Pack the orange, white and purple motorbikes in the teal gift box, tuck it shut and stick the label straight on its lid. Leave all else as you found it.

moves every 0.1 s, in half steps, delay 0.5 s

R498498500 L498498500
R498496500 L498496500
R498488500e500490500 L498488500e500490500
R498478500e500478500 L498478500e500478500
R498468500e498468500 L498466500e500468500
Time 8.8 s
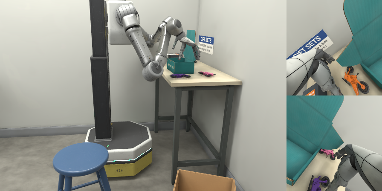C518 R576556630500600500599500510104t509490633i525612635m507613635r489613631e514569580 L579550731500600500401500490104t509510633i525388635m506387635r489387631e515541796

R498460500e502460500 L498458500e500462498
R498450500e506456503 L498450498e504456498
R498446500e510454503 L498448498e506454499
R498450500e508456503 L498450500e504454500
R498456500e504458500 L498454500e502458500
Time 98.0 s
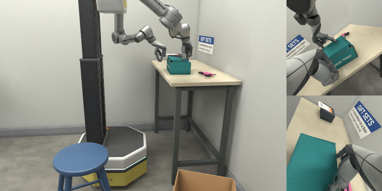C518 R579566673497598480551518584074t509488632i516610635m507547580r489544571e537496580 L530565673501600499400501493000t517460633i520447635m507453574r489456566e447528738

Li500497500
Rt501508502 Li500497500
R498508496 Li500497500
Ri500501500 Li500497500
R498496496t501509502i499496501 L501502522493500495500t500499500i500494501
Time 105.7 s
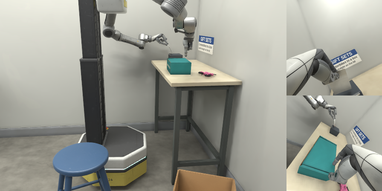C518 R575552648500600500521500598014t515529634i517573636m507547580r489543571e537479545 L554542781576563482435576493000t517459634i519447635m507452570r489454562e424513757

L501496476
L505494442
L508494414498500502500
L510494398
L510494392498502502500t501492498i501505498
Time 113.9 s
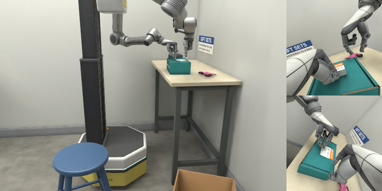C518 R575552647500600500521500598014t515529634i517573636m507547580r489543571e537479545 L560559673530592474405525480000t517459634i518448634m507452568r489453560e447531729

R502514569498500498500 L500498504500506500500r500501502
R502514573 L500498504500506500500
R499514574
R500516570500498498500 L498498500
R500518550
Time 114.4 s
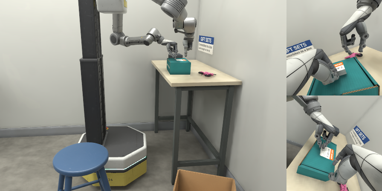C518 R575553650499600501521499598014t515529634i517573636m507547580r489543571e537480547 L560559673530592474405525481000t517460634i518447634m507452568r489454561e447530729

R499520530
R498524514
R498526502
R498516498
R496508498
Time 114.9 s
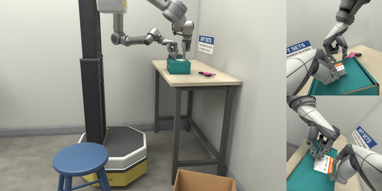C518 R576558671500600499520501598014t515529634i517573636m507547580r489543571e541487568 L560559674528592473404525484000t517460634i518447635m507452570r489455563e448530732

hold
Ri499501500
hold
hold
hold
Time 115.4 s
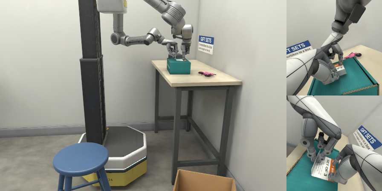C518 R576563674501600500520500598014t515529634i517572635m507547580r489543571e540490571 L560559674529592473404525484000t517460634i518447635m507452570r489455563e448530732

hold
Ri499502501
hold
R498508496
Rt500500499
Ri499503500
Ri500503500
Ri500504500
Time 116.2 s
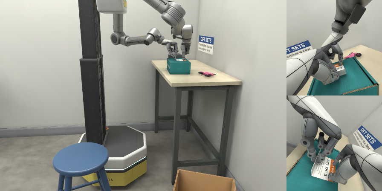C518 R576563674501600500520500598014t515528634i516571635m507547580r489543571e540490571 L560559674529592473404525484000t517460635i518447635m507452570r489455563e449530732

Rt500500501
Rt500502500i500499500
Rt500506499i500494499m500500498r500500498
Rt500508498i501491498m500500496r500500497
Rt500507498r500500497
Rt500504499i501494499m500500497r500500497
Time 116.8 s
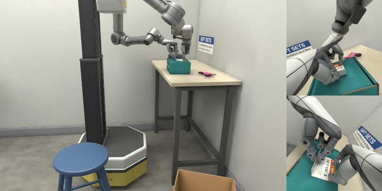C518 R576563674501600501520499598015t515529633i517572635m507547580r489543571e540490571 L560559674528592473404525484000t517460635i518447635m507452570r489455563e449530732

Rt499501500i500499500m500500497r500500497
R498504500t499498501i500503501m500500497r500500497 Lt500498499i501503499
R498506502t499497501i499504501m500500497r500501497 L496498500t500501500i500501500
R498508502500502500500t499496501m500500499r500501499 Li500499500
Ri499505502m500500501r500501501 L496500500
Rt499497501m500500503r500500503 L496500500t500501500i500498500
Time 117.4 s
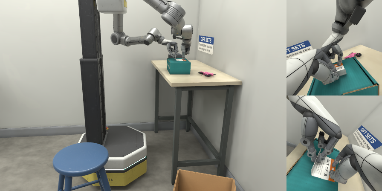C518 R576563674501600500520500598003t516536632i517565633m507547575r489543567e540490571 L560559674528592473404525484000t517460635i518447635m507452570r489455563e449530732

L496500500
Rt499496501i499506501m499500503r500499502 L496498500t499505500i499494500
Rr500500502 L496498500t498509499i498489500m500501505r500501504
Rm500500502r500500502 L496500500m500500503r500501506
Rm500500502 L494500501t499506500i499493501m500502505r500501506
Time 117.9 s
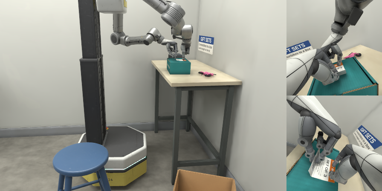C518 R576563674501600500521500598006t516534633i517566633m507547573r489544565e540490571 L559559674529592473405525484000t517461635i519446635m507452570r489455563e448530732

L494500501m500502504r500501504
L492498501m500500505r500501503
Rr500500501 L490498501t500498500i499499500m500500502
L488498501t501496500i500499500m500499502
L492498499t501495500m499500502
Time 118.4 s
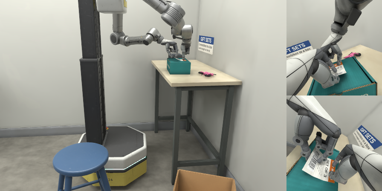C518 R576563674501600500521500598007t516533633i517567634m507547577r489544569e540490571 L559559674529592473405525484008t515468634i517436635m507452574r489456567e447530732

L496500500
Lm500500501
hold
hold
hold
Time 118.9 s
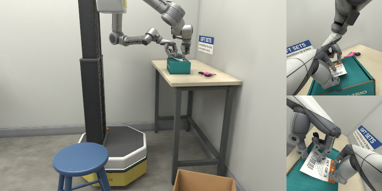C518 R576563674501600500521500598007t516533633i517567634m507547578r489544570e540490571 L556559674529592473404525484009t515468634i517433635m507453579r489457571e445530732

hold
L500498498
hold
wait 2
R495508495 L478500499t499504500i499496500
R492508497 L457498503t499507500i499493500
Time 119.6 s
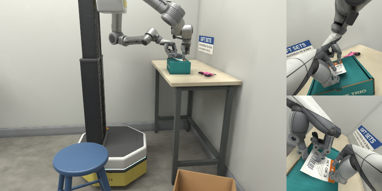C518 R576563674501600500521500598007t516533633i517567634m507547578r489544570e540490571 L556559674529592473404525484007t516466634i517433635m507453580r489457571e445530732

L450492514t498510500i499490500
R492506497 L456486529t498510500i500489500e464482534
R488492497 L470474553t498511500i500489500
R482478498 L481464574i500492500
R462478500t500498501i500502501m500500502r500499501 L486460583
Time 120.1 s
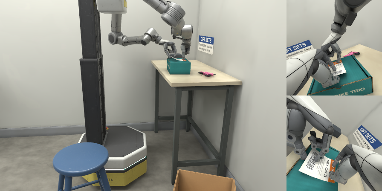C518 R576563674501600500521500598007t516533633i517567634m507547578r489544570e540490571 L552559674529592473404525484012t515470634i516429635m507453580r489457571e440529732

R444492500e486512482 L486460583e487458581
R454514497e487516492 L485460581e486452583
R476528497e488518503 L485460581
R494520499e493512505 L490466571
R498508498 L492474555
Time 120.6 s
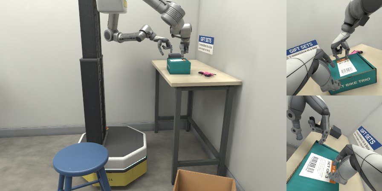C518 R572560674501600500521500598013t515530634i517571635m507547579r489544570e538491569 L545552690528592473404525484033t513483634i516415636m507453580r489457571e432522747

L497484530
Ri499502500
hold
Rt500501499
hold
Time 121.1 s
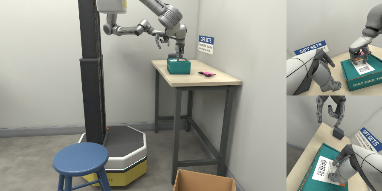C518 R566563675501600500521500598015t515528635i517571635m507547580r489543571e536494568 L542543709528592473404525484034t513484634i516414635m507453580r489457571e429510763

hold
Ri499502501
hold
R498508496i499503501
Ri500504501 L498498500
hold
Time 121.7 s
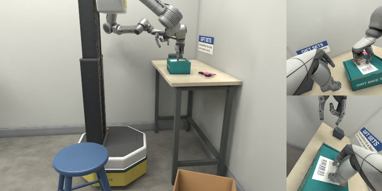C518 R566563675501600500521499598015t515528634i516571635m507547580r489543571e536494568 L542542712529592473405525484034t513484634i516414636m507453580r489457571e428508766

Rt500500501
hold
Ri499505502
hold
Rt500498500i499505501
hold
Ri499506501
Ri499506501
R498510496
R498498498500500500500i499507501
hold
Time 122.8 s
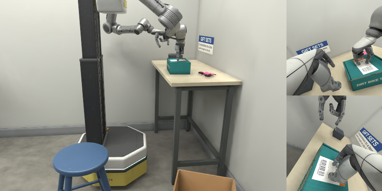C518 R566563675501600501521499598014t515529634i516571635m507547580r489543571e536494567 L542542712529592473405525484034t513484634i516414636m507453580r489457571e428507767

R500500500
Ri500499499
Rt500501500i500499499
R498502498i500498499
R498506496498500502500i500498500 L496498496
R497508494i500498500 L496498496500500498500
hold
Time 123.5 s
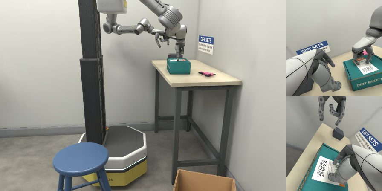C518 R566563675501600501521499598017t515528634i516576636m507547580r489543571e536494567 L542542712528592473404525484034t513484634i516414636m507453580r489457571e428508767

R499510494i500497500
R499510494
Ri500496500
hold
Ri500496500
Ri500495500
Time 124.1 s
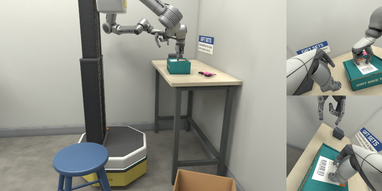C518 R566563675500600501521499598016t515529634i516575635m507547580r489543571e536494568 L541541711529592473405526484034t513484634i516414636m507453580r489457571e427508766

hold
Ri501495499
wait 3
Rt500499500
Ri501494499
hold
R495506491
R491490493
R478478495
R460480497i499501500
R448496498i499504500
R462518500
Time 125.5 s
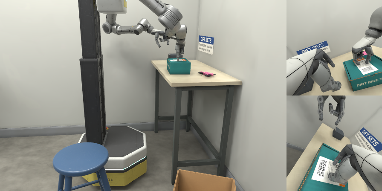C518 R566563675500600501521499598015t515529634i516573635m507547580r489543571e536494567 L541542711529592473405526484034t513484634i516414636m507453580r489457571e427508766

R480528500i500503501
R494518499
R498508496t500501500
hold
hold
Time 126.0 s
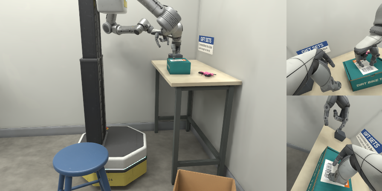C518 R557561674500600500521500598014t515528634i516571635m507547580r489543571e533496565 L541541711529592473405526484034t513484634i516414636m507453580r489457571e427508766

Ri499503500
Rt500501500
Rt500502500
Ri499503501
hold
R498510498
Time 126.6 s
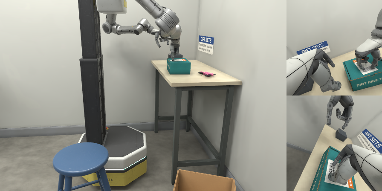C518 R556563674500600500521500598015t515528634i516572635m507547580r489543571e531499565 L541542711529592473405526484034t513484634i516414636m507453580r489457571e427508766

Ri499504501
R498510498498502500500
hold
R498510496i499505501
hold
Ri499506501
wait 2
R499476494t500499499i499508501
R500444486t499495499i499513501
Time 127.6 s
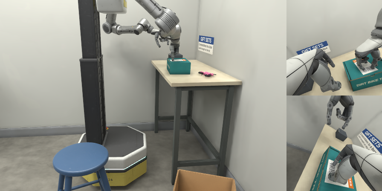C518 R556563674500600500521500598014t515529634i516571635m507547580r489543571e531499565 L541542711529592473405526484034t513484634i516414636m507453580r489457571e427508766

R501430460t498491500i500509500
R498436427t498489500i501506499 L496498498
R497442407t499492500
R497448403t499495500
R499450403e490436410
R501452407e488430414
R501458418
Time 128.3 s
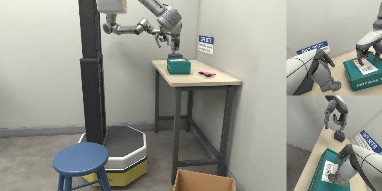C518 R556553668501600499521500598027t514523634i516584636m507547580r489543571e533492555 L542542712529592473405525484034t513484634i516414636m507453580r489457571e427508766

R499466436
R498480464
hold
hold
R498500500
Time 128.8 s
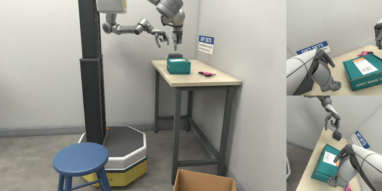C518 R556540645501600500521500598034t513516634i517586635m507547580r489543571e530479536 L541542711529592473405526484034t513484634i516414636m507453580r489457571e427508766

hold
hold
hold
hold
hold
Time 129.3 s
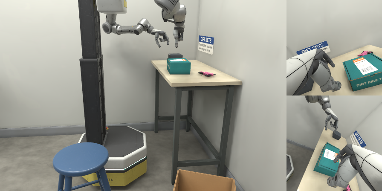C518 R556536636500600500521500598034t513516634i517586635m507547580r489543571e528473528 L541542711529592473405526484034t513484634i516414635m507453580r489457571e427508766

hold
hold
hold
hold
hold
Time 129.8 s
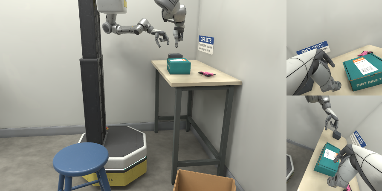C518 R556536636500600499521501598034t513516634i517586635m507547580r489543571e528473528 L541542711529592473405526484034t513484634i516414636m507453580r489457571e427508766

hold
hold
hold
hold
hold
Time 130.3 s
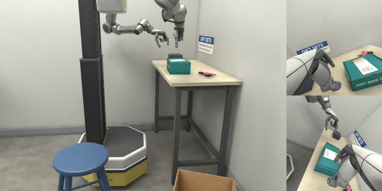C518 R556536636500600499521501598034t513516634i517586635m507547580r489543571e528473528 L541542711529592473405526484034t513484634i516414636m507453580r489457571e427508766

done
